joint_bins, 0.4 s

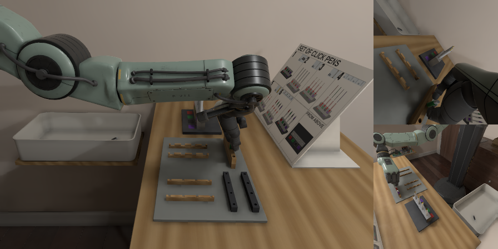R joints 12 53 41 45 -88 -105, 803 -4 884, 28 10 -96, 1 99 11, 9, tips 19 37 148, 21 76 150, 8 53 89, -14 48 80. Torso joints 604. Camera 544 -578 1225, 20 88 -43, 98 -21 3

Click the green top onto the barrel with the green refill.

128 128 127 128 129 127 13 128 130 128 128 125 128 128 128 128 128 128 128 128
